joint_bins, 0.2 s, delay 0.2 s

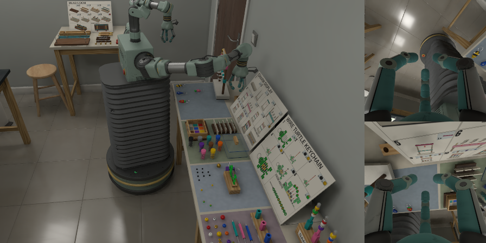R joints 112 50 -106 74 -115 116 -56, 553 -392 985, 0 -1 -100, -77 -64 1, 36, tips 0 -26 146, 23 13 146, -22 13 146. L joints 149 64 -125 128 157 -112 -127, 329 325 1033, 0 -1 -100, 76 -65 0, 32, tips 0 24 146, 21 -12 147, -21 -12 147. Torso joints 277. Base. Camera -293 -1693 1867, 28 74 -61, 94 -33 3

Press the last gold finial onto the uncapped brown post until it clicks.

129 126 128 131 127 130 132 63 128 128 128 128 128 128 128 128 128 129 134 126 127 128 124 125 58 128 128 128 128 128 128 128 128 128 128 121 97 110
